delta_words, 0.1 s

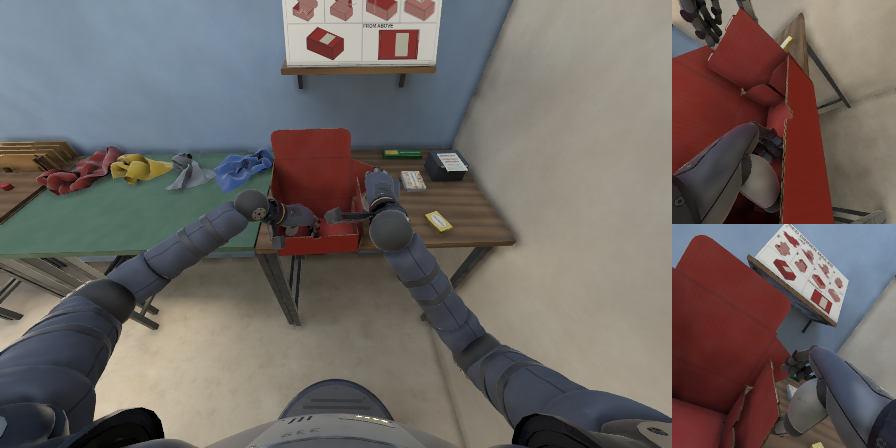R 83 390 444, -3 81 59, 10 -58 81, 68, tips 15 5 124, 21 88 126, 4 88 126, -12 88 122, -27 88 109. L -99 537 426, -5 99 14, -87 2 -49, 51, tips 14 -10 124, 21 -77 126, 4 -76 125, -13 -77 121, -28 -79 109. Base. Head 1 49. Camera 1425, 0 75 66, 100 0 0

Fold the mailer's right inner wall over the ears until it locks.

R left 3 down 10 away 2 tipaway 0 close 24t500514500i500489500m500488500r500488500l499490500 L left 5 down 16 near 1 tipnear 1 tipleft 1 close 22t502482499i500507499m500503500r500500500l500500500 B500500500 E499500
